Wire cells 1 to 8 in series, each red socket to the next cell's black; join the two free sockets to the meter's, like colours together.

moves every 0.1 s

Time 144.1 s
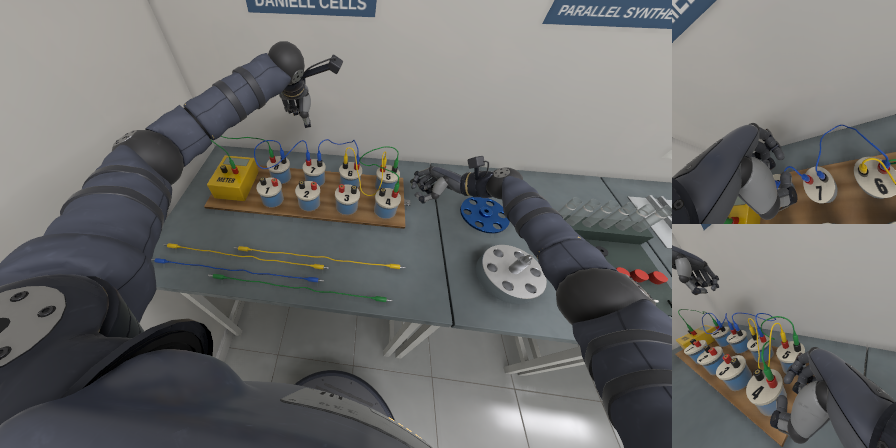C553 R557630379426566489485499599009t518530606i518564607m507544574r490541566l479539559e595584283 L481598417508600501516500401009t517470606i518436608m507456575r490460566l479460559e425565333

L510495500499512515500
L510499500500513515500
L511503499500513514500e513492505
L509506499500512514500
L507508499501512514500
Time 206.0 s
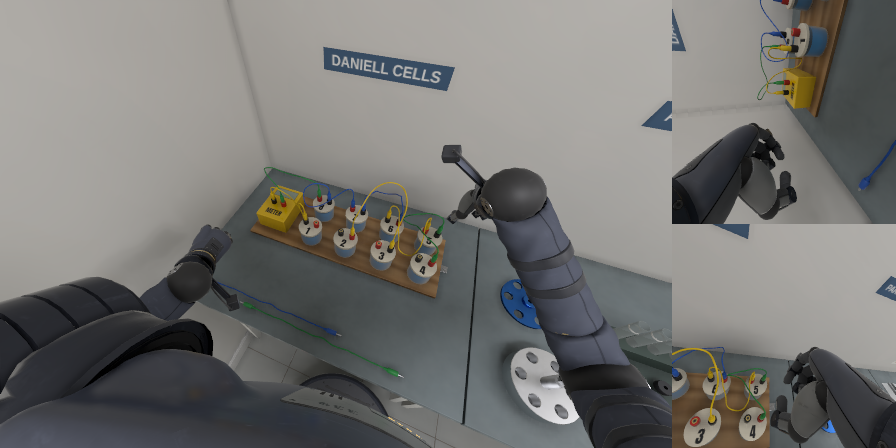C553 R569606341482597518571500570009t518530607i518564608m506544574r490540566l479539560e600606260 L415642337435568533454500411008t517470606i518436608m507456574r490460566l478461559e392600233

L457532502495495490500
L463539502495496490500e491489502
L470545502495496490500e495496506
L478548501496496491500e502505508
L486547501497497493500e506512508
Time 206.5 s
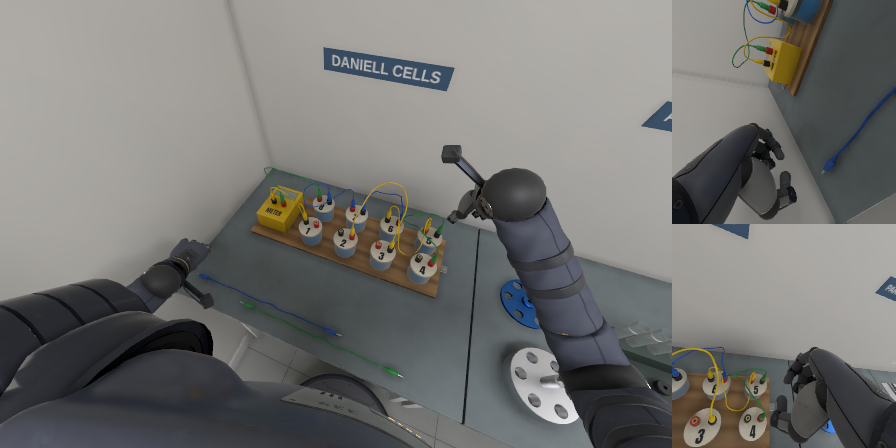C553 R569607341482597519571500570009t518530607i518564608m506544574r490540566l479539560e600606260 L397664338447582522462500408008t517470606i518436608m507456574r490460566l478461559e389596234

L493539500498498496500e509514506
L498527500e509513504
L501514500
L501506499
L500501500
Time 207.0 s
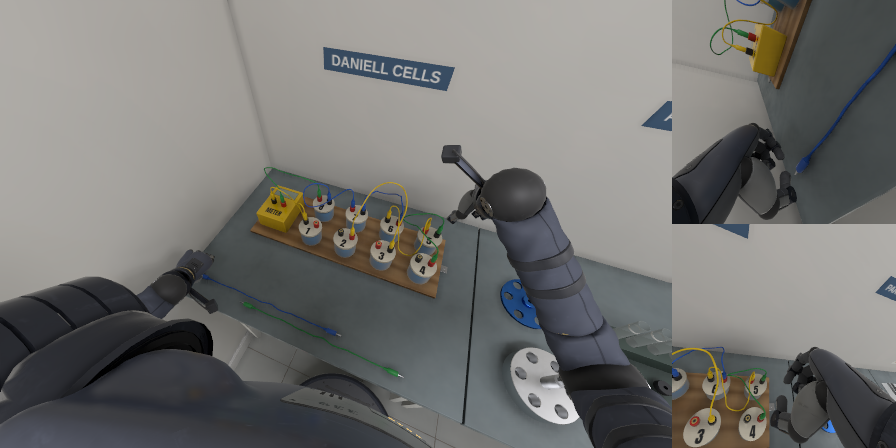C553 R569607341482597518571500570009t518530607i518564608m506544574r490540566l479539560e599606260 L396677338449584519463499407008t517470606i518436608m507456574r490460566l478461559e392601236

hold
L500500500
hold
hold
L500508500501500499500
L499515500501501499500
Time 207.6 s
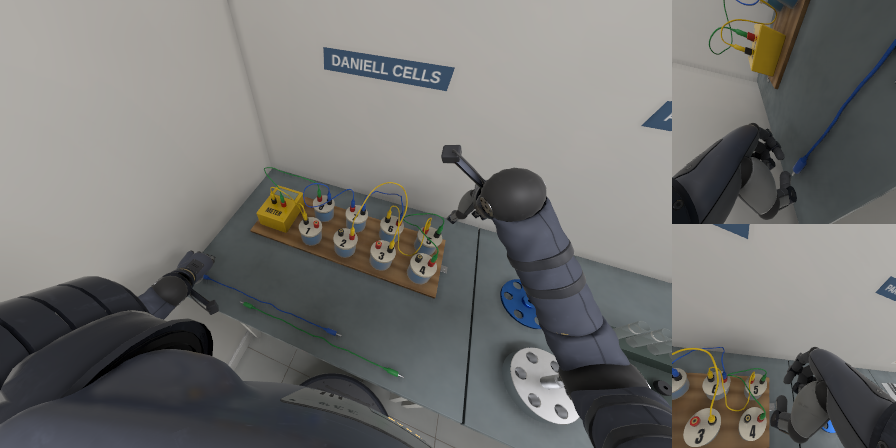C553 R569607341482597518571500570009t518530607i518564608m506544574r490540566l479539560e599606260 L395679338450584520463500407008t517470606i518436608m507456574r490460566l478461559e393602236

L499517499
L500515500
L501511500
L500507500
L500505500
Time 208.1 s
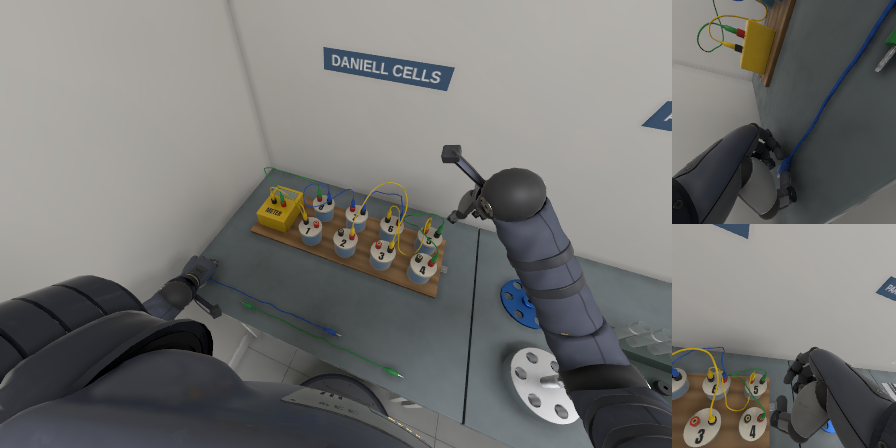C553 R569607341482597518571500570009t518530607i518564608m506544574r490540566l479539560e599606260 L395686338450584521462500407008t517470606i518436608m507456574r490460566l478461559e396606237

L500503499
hold
L500501499
Lt501496500i501504500
Li501505500
hold
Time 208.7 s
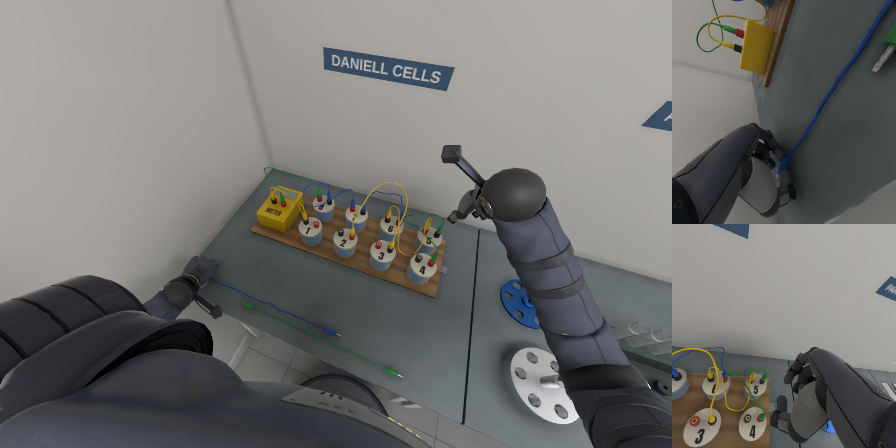C553 R569607341482597518571500570009t518530607i518564608m506544574r490540566l479539560e599606260 L395686338450584521462501407004t517466606i518439607m507456574r490460566l478461559e397606237

Lt500498500i500505500
Lt500502500i500502500
Lt500500499i500502499
Lt501497498i501504498m500500497r500500497l501500498
Lt501493497i501506497
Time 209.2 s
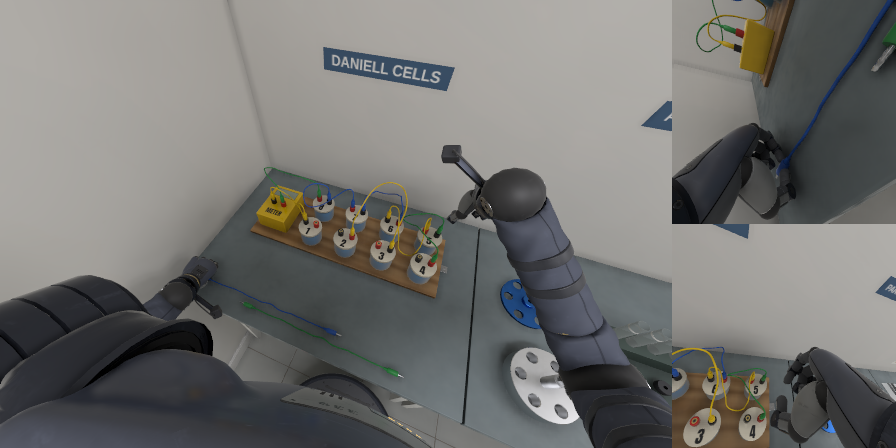C553 R569607341482597518571500570009t518530607i518564608m506544574r490540566l479539560e599606260 L395686338450584521462501407002t518466605i518442607m507456572r490460564l479461558e397606237

Lm500500497r500500497l501500497
Lt500493497i501507497m500500497r500500497
Lm500500497r500500497l500500498
Lm500500497r500500497l500500498
Lm500500497r500500497l500499498
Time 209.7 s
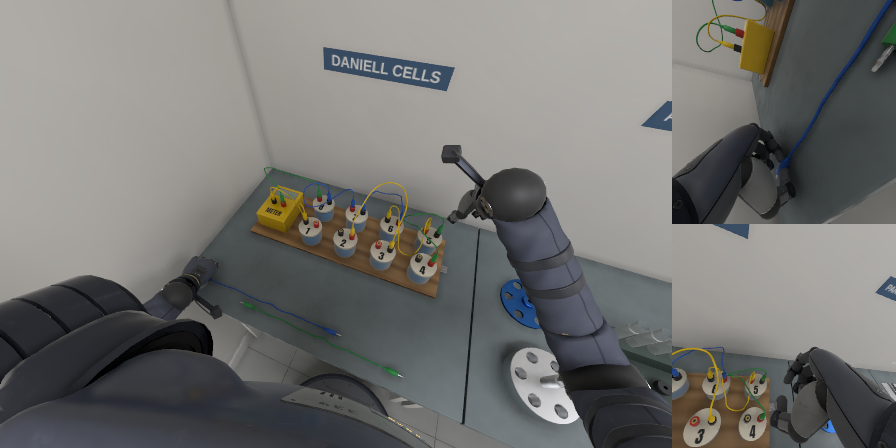C553 R569607341482597518571500570009t518530607i518564608m506544574r490540566l479539560e599606260 L395686338450584521462501407002t518466606i518441607m507456567r490460560l479460555e397606237

L500500500
R498500501 L504495501m500500497r500499498l500499498
R495501502 L510488503
R493503504501500501500 L516480505500500499500t501496498i501505498m500499498l500499498
R493505505501500502500 L521475506499499497500t500498499i500503499r499499499
